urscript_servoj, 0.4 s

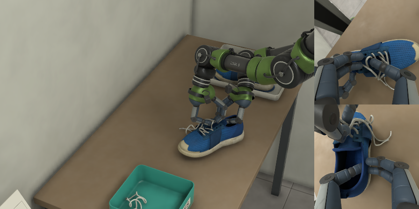R joints -11 9 57 56 -81 12, 486 15 55, 37 55 -75, 82 -57 -1, 1, tips 0 -11 128, 12 7 130, -12 8 131. L joints -23 22 55 -27 -83 -124, 493 88 99, -47 8 -88, 73 60 -33, 14, tips 0 16 130, 12 -15 131, -12 -15 131. Torso joints 822. Base. Camera 23 1438 1213, 37 -72 -59, -89 -45 -1
servoj([-0.1885, 0.1485, 0.9912, 0.9737, -1.4212, 0.2153]) # right
rq_move(253) # right
set_thumb([0.000, -0.011, 0.128]) # right
set_index([0.012, 0.007, 0.130]) # right
set_middle([-0.012, 0.008, 0.131]) # right
servoj([-0.3956, 0.3881, 0.9604, -0.4789, -1.4417, -2.1580]) # left
rq_move(227) # left
set_thumb([0.000, 0.016, 0.130]) # left
set_index([0.012, -0.015, 0.131]) # left
set_middle([-0.012, -0.015, 0.131]) # left
set_torso([0.822])
set_base([0.000, 0.000, 0.0000])

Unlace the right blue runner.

servoj([-0.1873, 0.1429, 0.9755, 0.9727, -1.4035, 0.1779]) # right
rq_move(255) # right
set_thumb([0.000, 0.004, 0.118]) # right
set_index([0.012, -0.005, 0.124]) # right
set_middle([-0.012, -0.006, 0.122]) # right
servoj([-0.3967, 0.3858, 0.9627, -0.4793, -1.4416, -2.1570]) # left
rq_move(239) # left
set_thumb([0.000, 0.011, 0.130]) # left
set_index([0.012, -0.010, 0.131]) # left
set_middle([-0.012, -0.010, 0.131]) # left
